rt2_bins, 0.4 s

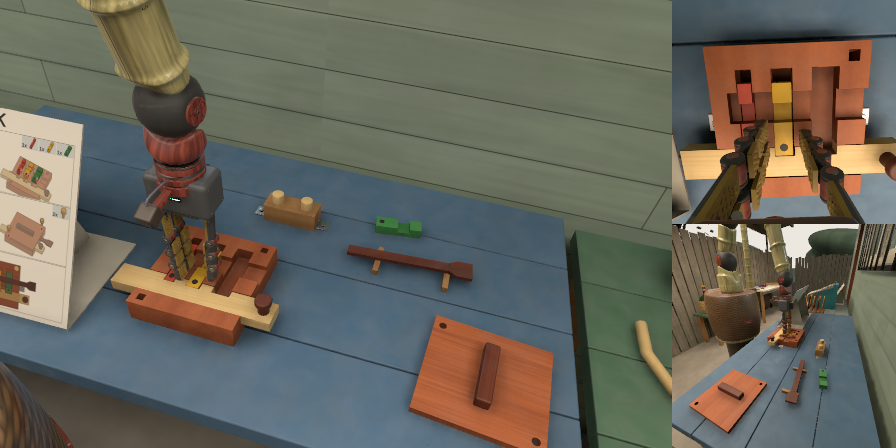R 476 95 863, 1 0 -100, 40 -91 0, 33. Camera 160 -389 1450, 61 44 -66, 63 -77 7

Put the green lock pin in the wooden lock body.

0 177 108 141 128 128 71 152
